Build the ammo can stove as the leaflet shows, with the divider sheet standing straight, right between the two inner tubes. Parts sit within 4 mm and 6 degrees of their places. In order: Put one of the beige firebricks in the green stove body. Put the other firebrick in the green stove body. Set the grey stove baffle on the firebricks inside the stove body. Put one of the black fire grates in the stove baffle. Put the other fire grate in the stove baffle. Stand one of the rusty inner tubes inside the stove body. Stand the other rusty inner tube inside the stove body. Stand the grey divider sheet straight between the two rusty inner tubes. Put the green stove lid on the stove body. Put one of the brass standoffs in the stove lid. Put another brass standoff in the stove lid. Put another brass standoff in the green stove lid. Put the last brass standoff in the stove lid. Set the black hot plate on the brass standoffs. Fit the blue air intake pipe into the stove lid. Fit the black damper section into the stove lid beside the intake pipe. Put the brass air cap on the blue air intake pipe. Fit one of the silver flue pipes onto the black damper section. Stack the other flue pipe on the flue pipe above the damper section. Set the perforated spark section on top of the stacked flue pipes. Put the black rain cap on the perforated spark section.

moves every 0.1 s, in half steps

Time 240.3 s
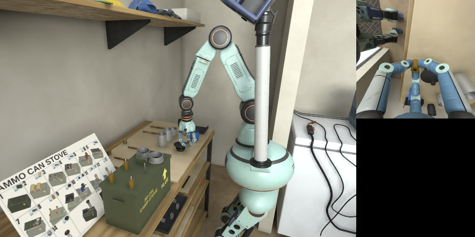C519 R514634532507599508424500565012t500485646i512507646m488507646e549495523

R465452410498512501500
R464452408498512501500i488492493
R462452407498512501500
R462454407496512501500
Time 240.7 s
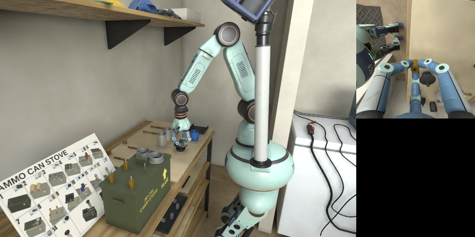C519 R506624512507599507430500571012t500485646i511507646m488507645e554492515

R462456409496512499500
R462454409498514499500
R462454409498512501500
R462454409498512501500
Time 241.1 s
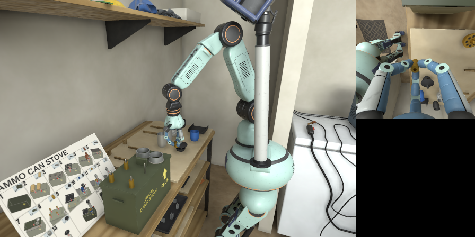C519 R498614492508600506437500578012t500485646i511507646m488507645e554492509

R463456411498512501500
R462456409498512501500
R462454407498512501500
R462454409498512501500t500511495i488491493m510492494
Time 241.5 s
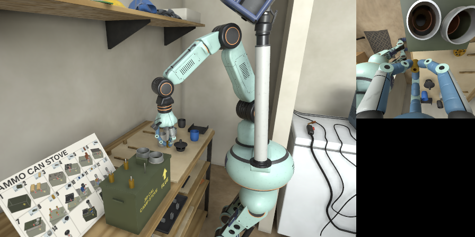C519 R490604472508600505444500583012t500485646i511507646m488507645e551494503

R463456411498512501500
R462458409498512501500
R462462409498512501500
R459466406498512501500
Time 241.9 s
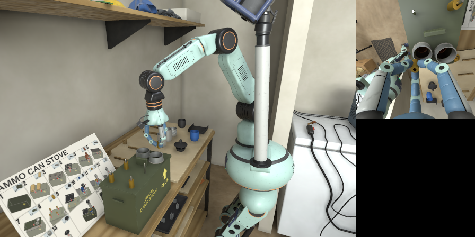C519 R481595452508600504452501588012t500485646i511507646m488506645e545499494

R457476406498512501500
R456494415498510501500
R460512429498508501500
R469524451498506501500
